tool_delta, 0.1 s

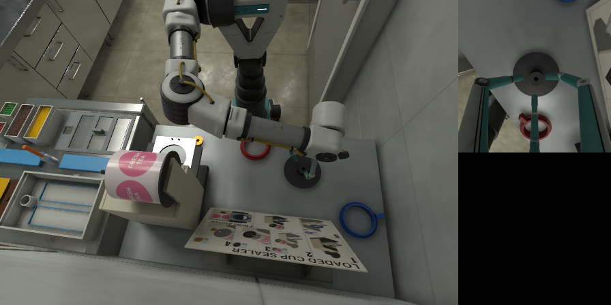R 198 820 319, 0 100 0, -89 0 -46, 55, tips 0 -34 199, 30 17 199, -29 17 199. Base. Camera 887, -8 91 41, 100 9 0

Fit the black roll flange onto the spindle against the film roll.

R500501503500500500501t500500500i500500500m500500500
